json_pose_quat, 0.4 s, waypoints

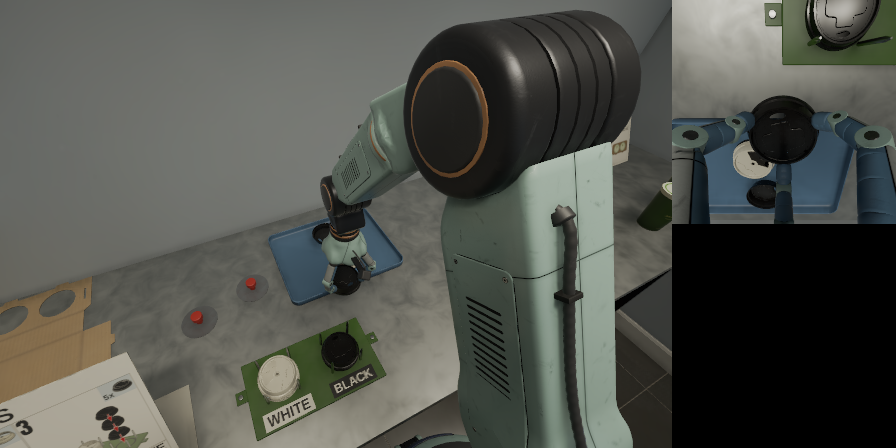R 414 -15 95, 0 0 -100, 51 86 0, 66, tips 0 -42 146, 35 20 146, -36 20 147. Base. Camera 46 176 685, 64 -30 -71, -42 -91 0
{"arm": {"position": [0.414, -0.015, 0.095], "rotation": [0.000, -0.262, -0.965, 0.001], "gripper": 0.066, "thumb": [0.000, -0.042, 0.146], "index": [0.035, 0.020, 0.146], "middle": [-0.036, 0.020, 0.147]}, "base": [0.000, 0.000, 0.000]}

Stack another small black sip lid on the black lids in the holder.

{"arm": {"position": [0.290, 0.053, 0.105], "rotation": [0.005, -0.263, -0.965, 0.000], "gripper": 0.051, "thumb": [0.000, -0.034, 0.145], "index": [0.024, 0.015, 0.143], "middle": [-0.024, 0.014, 0.144]}}
